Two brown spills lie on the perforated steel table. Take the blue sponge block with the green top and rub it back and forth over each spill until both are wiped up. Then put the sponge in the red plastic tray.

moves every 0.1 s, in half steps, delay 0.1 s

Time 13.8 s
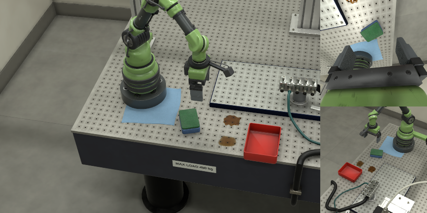C544 R506785572500600500473500404094

hold
R497510502500510500500
R490524507500524500500
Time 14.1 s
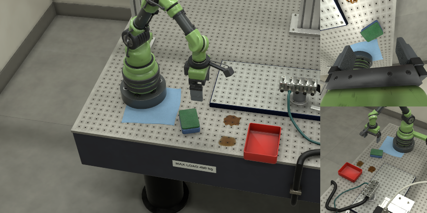C544 R506785572500600500473500404094

R484536511500536500500
R480542514500542500500
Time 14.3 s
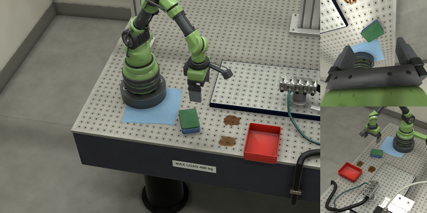C544 R505788572500600500466500406094

R480544514500544500500
R480546514500544500500
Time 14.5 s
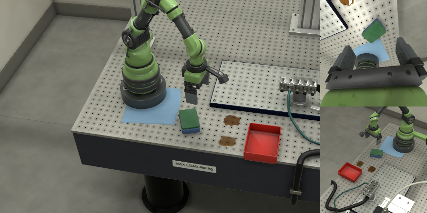C544 R503791573500600500455500411094

R480546514500544500500
R482544513500544500500
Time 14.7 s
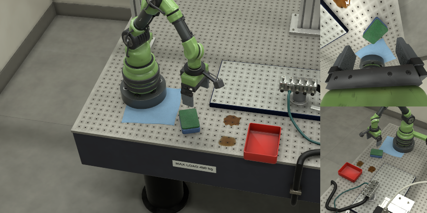C544 R502795574500600500443500418094

R482544513500546500500
R484544511500546500500
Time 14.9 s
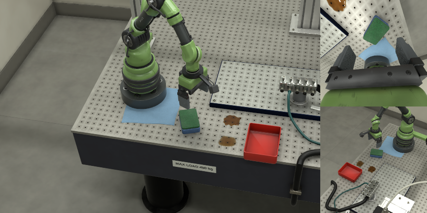C544 R500800576500600500430500428094

R484546511500544500500
R484546511500544500500
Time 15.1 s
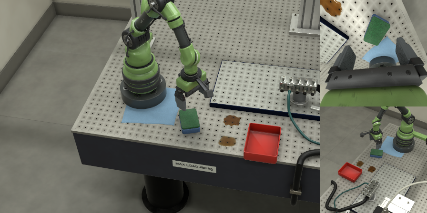C544 R498804577500600500421500438094

R484548511500544500500
R485548510500544500500
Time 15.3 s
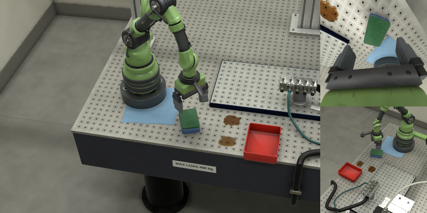C544 R497807577500600500416500446094

R488548508500544500500
R491548508500544500500
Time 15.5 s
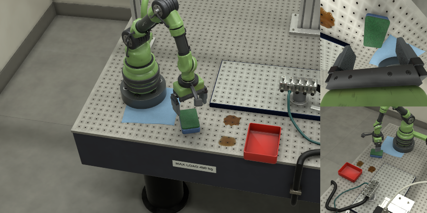C544 R496811578500600500409500458094

R495550506500544500500
R497550502500544500500
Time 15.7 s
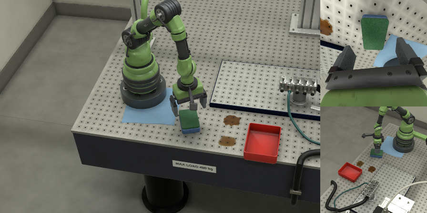C544 R495816579500600500405500470094

R498540501500536500500
hold
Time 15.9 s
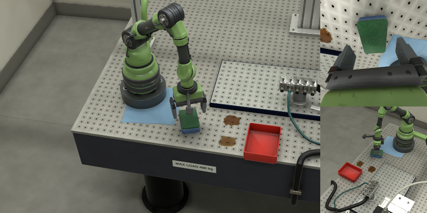C544 R495820579500600500402500483094

R500508500
hold
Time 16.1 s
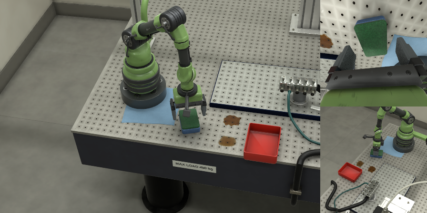C544 R495822579500600500401500489094

hold
R500522500
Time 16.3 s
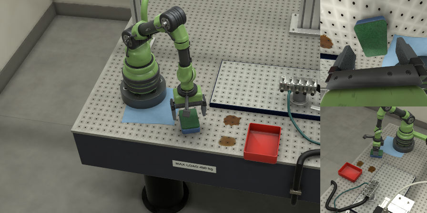C544 R495822579500600500401500489094

R500544500500502500500
R500556500
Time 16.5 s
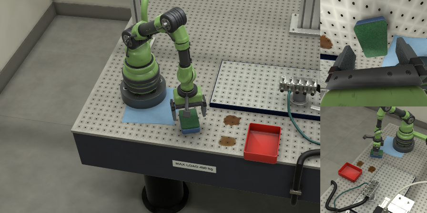C544 R495823579500600500401500489094

R500548500
R500530500500500500500
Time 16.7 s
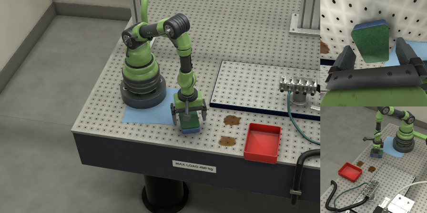C544 R495829579500600500401500490094

hold
hold
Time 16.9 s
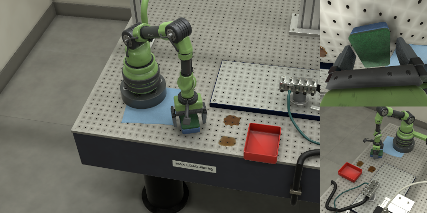C544 R495831579500600500401500490094

hold
R500500500500500500460
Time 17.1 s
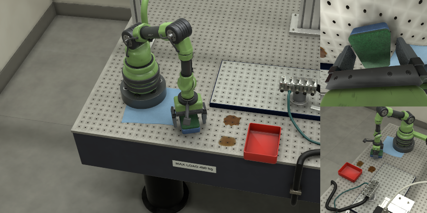C544 R495831579500600500401500490094

R500500500500500500460
R500500500500500500469
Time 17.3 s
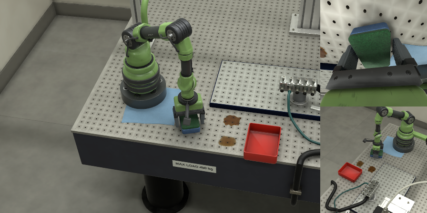C544 R495831579500600500401500489069

hold
R501496502500498500500
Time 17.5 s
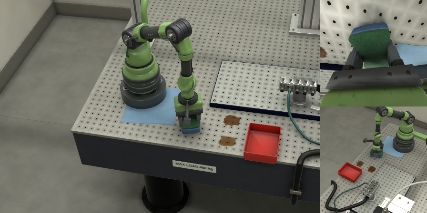C544 R495831579500600500401500490052

R503480501500492500500
R508462502500484500500
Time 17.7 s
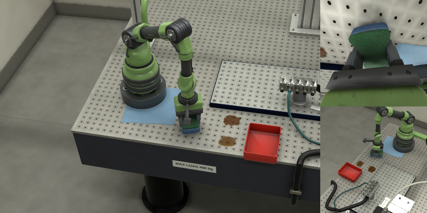C544 R495831579500600500401500489052

R522456504500472500500
R539462507500462500500
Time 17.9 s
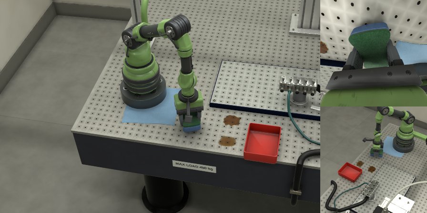C544 R496827579500600500401500484052

R552474508500454500500
R559484508500452500500
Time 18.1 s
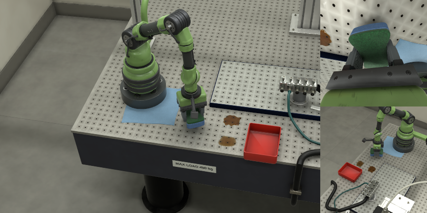C544 R499824580500600500404500473052

R560490509500452500500
R561496511500452500500
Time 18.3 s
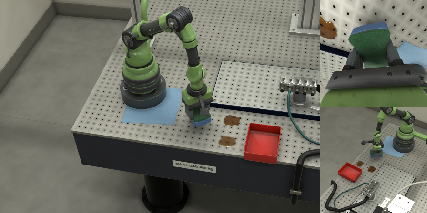C544 R504823581500600500409500459052

R561498511502452499500
R562502508502452499500
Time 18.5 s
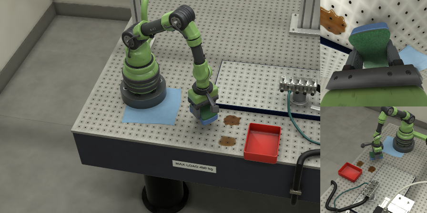C544 R509823582500600500416499446052

R562504508502454499500
R560508509500454500500
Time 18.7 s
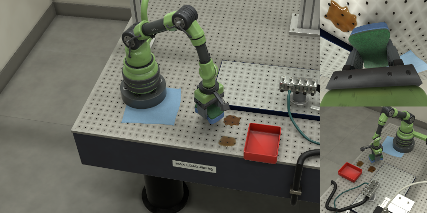C544 R516823582500600500426500432052

R553520510500452500500
R542528508499454498500
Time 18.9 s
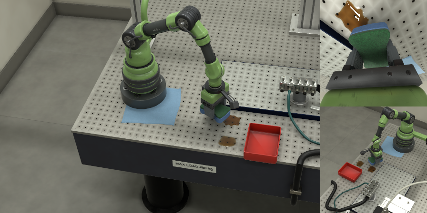C544 R520823583499600500433500425052

R527524503499468498500
hold
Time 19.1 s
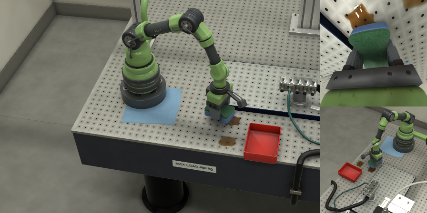C544 R523826584500600500444500417052

hold
R500500500
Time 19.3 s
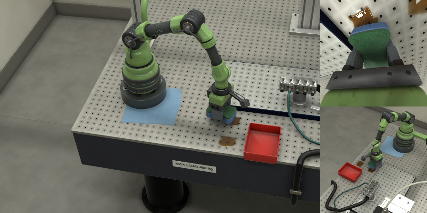C544 R524827584500600500448500415052

hold
R500504500
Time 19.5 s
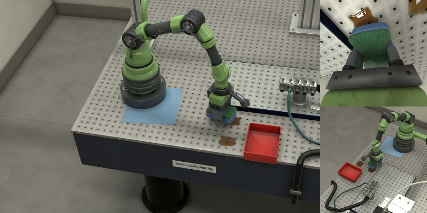C544 R524827584500600500448500415052

R500520500
R504536499
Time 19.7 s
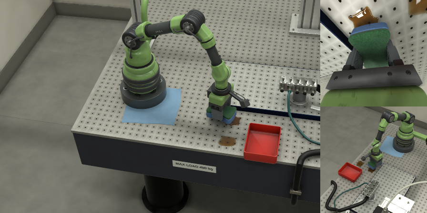C544 R524827584500600500448500415052

R529532492
R555518484
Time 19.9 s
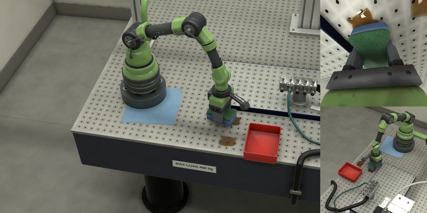C544 R525831584500600500448500415052

R576506479
R574504480
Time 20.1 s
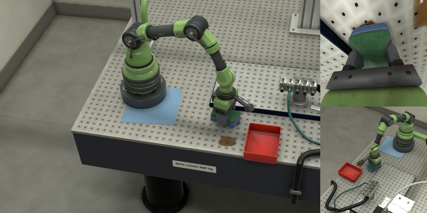C544 R530832582500600500448500415052

R529502492
R476502507
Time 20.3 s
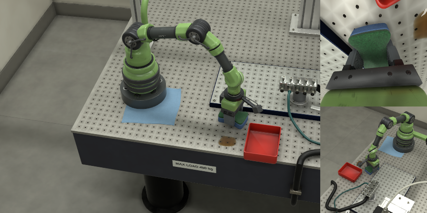C544 R536832581500600500448500415052

R434502517
R426502520
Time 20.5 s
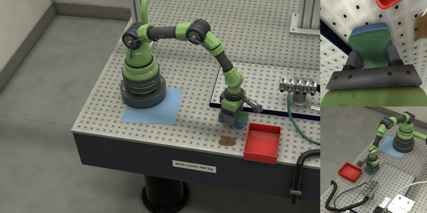C544 R533832581500600499448500415052

R468502510
R521502495
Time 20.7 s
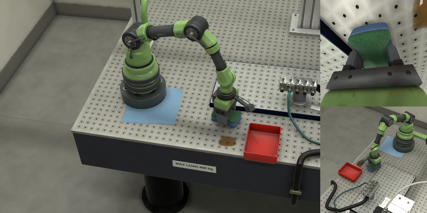C544 R527832583501600499448500415052

R563502483
R571502480
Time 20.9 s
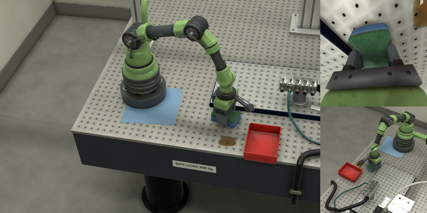C544 R530832582500600500448500415052

R529502492
R476502507
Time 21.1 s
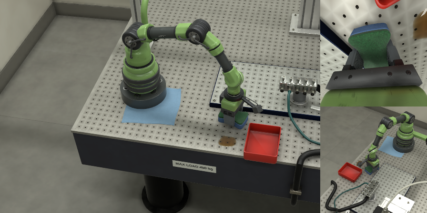C544 R536832581500600500448500415052

R435502518
R424500516
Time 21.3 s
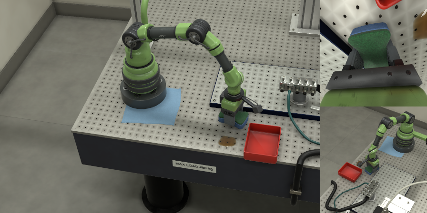C544 R533832581500600499448500415052

R445488484
R475478447
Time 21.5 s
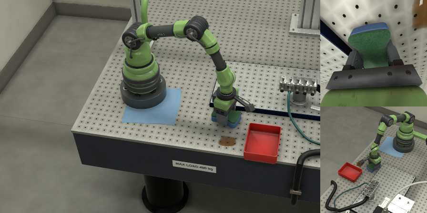C544 R527832583500600499448500415052

R502478411
R512488397
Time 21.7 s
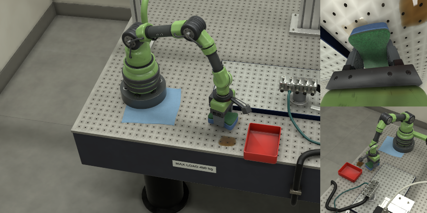C544 R525830578500600500448500415052

R515508395
R509524404
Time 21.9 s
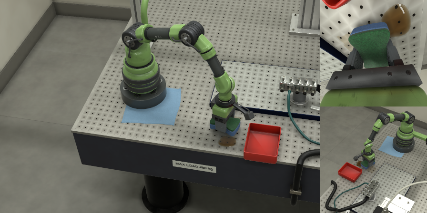C544 R527829569500600500448500415052

R479524432
R447514462500500500500
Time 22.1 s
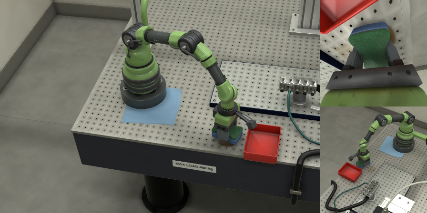C544 R527831560500600500448500415052

R423504483
R422502493
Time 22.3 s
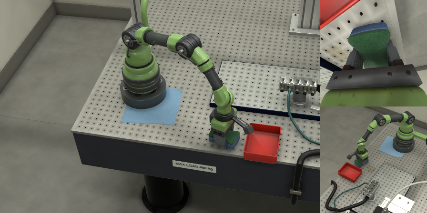C544 R523832557500600500448500415052

R468502500
R524502503
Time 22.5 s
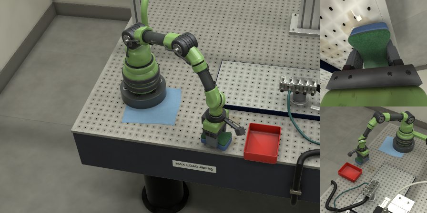C544 R516832557501600500448500415052

R568504507
R575502506
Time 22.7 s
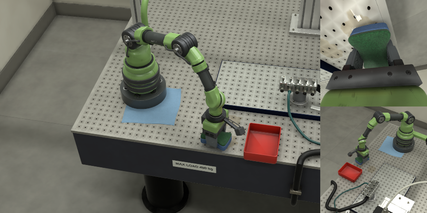C544 R519832557500600500448500415052

R531502506
R476502500
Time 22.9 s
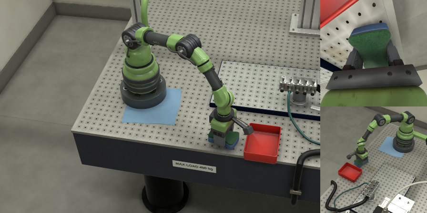C544 R525832557500600500448500415052

R432502496
R423502495
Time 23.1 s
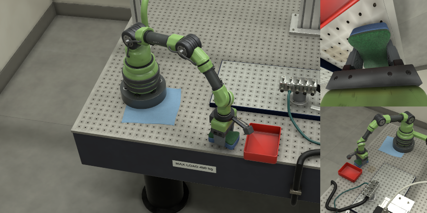C544 R523832557500600500448500415052

R468502500
R524502503
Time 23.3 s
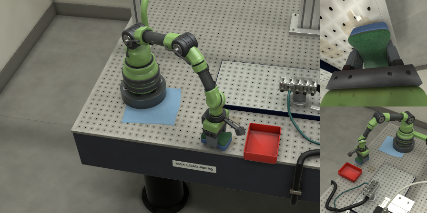C544 R516832557500600500448500415052

R566504508
R579502509
